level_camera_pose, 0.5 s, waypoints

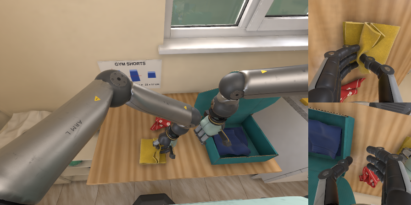R 244 545 274, 8 100 3, -94 8 -32, 31, tips 0 -25 145, 23 24 147, 0 24 147, -23 24 147. L 30 672 271, -32 95 -1, -95 -32 -5, 4, tips 0 9 143, 23 -8 145, 0 -13 147, -23 -8 145. Base. Camera 714, 0 75 66, 100 0 0
R561636318508600503406508468031t500500500i500500500m500500500r500500500 L508668318468595499405468495004t500500500i500500500m500500500r500500500 B500500500

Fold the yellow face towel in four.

Rm500499500 L508670318466594498406466495000t500494497i500501499m500508497r500501500
